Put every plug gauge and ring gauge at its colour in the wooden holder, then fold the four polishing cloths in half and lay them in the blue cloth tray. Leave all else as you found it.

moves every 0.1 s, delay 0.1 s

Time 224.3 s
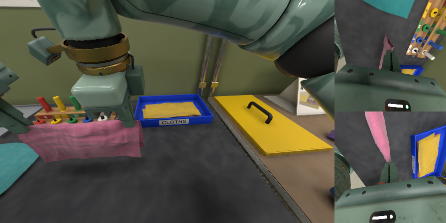C535 R480542296499598521492479598002e552503293 L429542292498598521492479597002e375513240 E494536

R517497511502500500500 L516497511502500500500
R521497515503500500500 L521497515503500501500
R526496519503500500500 L526496519504500501500
R532496523503500500500 L531495523504500500500
R534495524503500500500e533503500 L533495524504500500500
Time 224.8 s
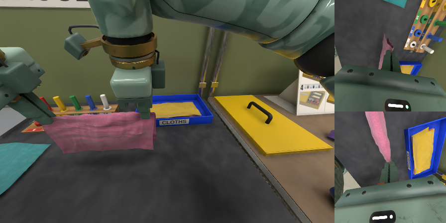C535 R490540304498597524493475597002e562503293 L438541299497597524492476597002e381509249 E494536

R533495523504500500500e531504499 L533495524504500500500
R533495524504500500500 L533495524504500500500
R533496524504499500500 L532495524504500500500
R533495524504499500500 L532494525505500500500
R533495524504500500500 L532494525505499500500
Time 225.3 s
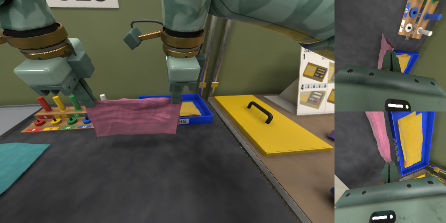C535 R508538317497595531492469595002e579504292 L456539313497595530492470595002e395504262 E494536

R532495525504500500500 L532495526505499500500
R530496527504500500500 L530496527505500500500
R525497529504500500500 L524496530505500500500
R520498531504500500500 L519497532504500500500
R514498534504500500500 L513498534504500500500
